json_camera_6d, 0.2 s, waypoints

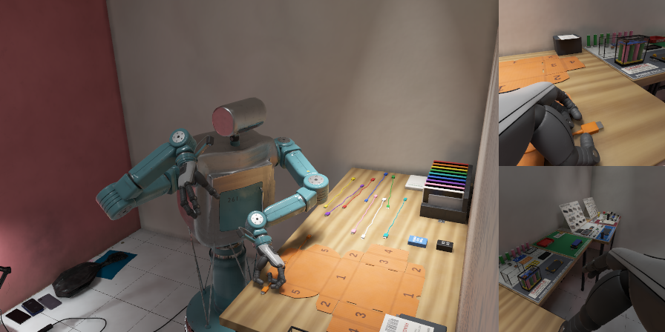R -122 109 1165, 60 80 1, -42 33 -85, 96, tips 15 -12 123, 21 106 124, 4 106 125. L 53 387 1277, -27 94 -23, -87 -13 48, 14, tips 17 -26 106, 17 -68 108, 6 -44 74. Base. Camera 804, -5 -94 -34
{"right": {"position": [-0.122, 0.109, 1.165], "rotation": [0.684, -0.502, -0.529, -0.416, 0.327, -0.848], "gripper": 0.096, "thumb": [0.015, -0.012, 0.123], "index": [0.021, 0.106, 0.124], "middle": [0.004, 0.106, 0.125]}, "left": {"position": [0.053, 0.387, 1.277], "rotation": [-0.421, -0.325, -0.847, -0.867, -0.131, 0.481], "gripper": 0.014, "thumb": [0.017, -0.026, 0.106], "index": [0.017, -0.068, 0.108], "middle": [0.006, -0.044, 0.074]}, "base": [0.000, 0.000, 0.000]}

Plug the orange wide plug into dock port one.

{"right": {"position": [-0.122, 0.109, 1.165], "rotation": [0.684, -0.502, -0.529, -0.416, 0.327, -0.848], "gripper": 0.096, "thumb": [0.015, -0.012, 0.123], "index": [0.021, 0.106, 0.124], "middle": [0.004, 0.106, 0.125]}, "left": {"position": [0.050, 0.397, 1.277], "rotation": [-0.420, -0.329, -0.845, -0.867, -0.129, 0.481], "gripper": 0.014, "thumb": [0.017, -0.027, 0.106], "index": [0.017, -0.068, 0.108], "middle": [0.006, -0.043, 0.074]}, "base": [0.000, 0.000, 0.000]}
